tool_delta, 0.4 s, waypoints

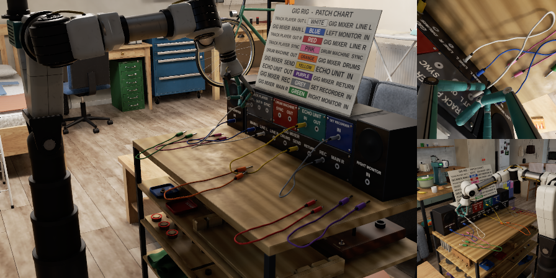R 113 462 1731, 23 97 12, -73 9 68, 27, tips 0 -10 174, -38 -21 122, -5 5 172. Base. Camera 569, -1 31 95, 100 2 0

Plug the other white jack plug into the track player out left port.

R495496499509477494496t500501500i500500501m501496498 B500500500
